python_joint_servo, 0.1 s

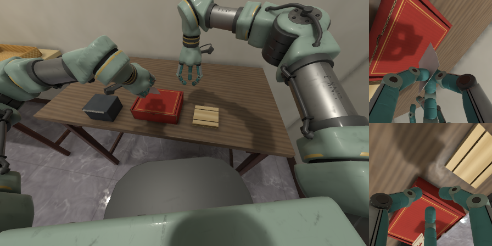R joints 106 13 -102 65 -107 108 26, 597 -72 150, 0 0 -100, -98 18 0, 30, tips 0 -23 147, 20 12 147, -20 11 147. L joints 93 36 -78 128 -158 111 102, 530 105 182, 66 -12 -74, 53 78 34, 0, tips 0 7 145, 8 -5 145, -6 -4 146. Torso joints 264. Base. Camera 101 -6 491, 60 -5 -80, -9 -100 0
right.servo_j([1.852, 0.222, -1.781, 1.127, -1.867, 1.885, 0.454])
right.gripper.move(0.030)
right.move_thumb(0.000, -0.023, 0.147)
right.move_index(0.020, 0.012, 0.147)
right.move_middle(-0.020, 0.011, 0.147)
left.servo_j([1.623, 0.630, -1.369, 2.228, -2.754, 1.944, 1.772])
left.gripper.move(0.000)
left.move_thumb(0.000, 0.007, 0.145)
left.move_index(0.008, -0.005, 0.145)
left.move_middle(-0.006, -0.004, 0.146)
torso.move(0.264)
base.move(0.000, 0.000, 0.000)

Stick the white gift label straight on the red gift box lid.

right.servo_j([1.851, 0.219, -1.782, 1.123, -1.867, 1.885, 0.452])
right.gripper.move(0.029)
right.move_index(0.020, 0.011, 0.147)
left.servo_j([1.621, 0.633, -1.368, 2.225, -2.753, 1.940, 1.768])
left.move_thumb(0.000, 0.002, 0.143)
left.move_index(0.005, -0.003, 0.143)
left.move_middle(0.000, 0.000, 0.142)
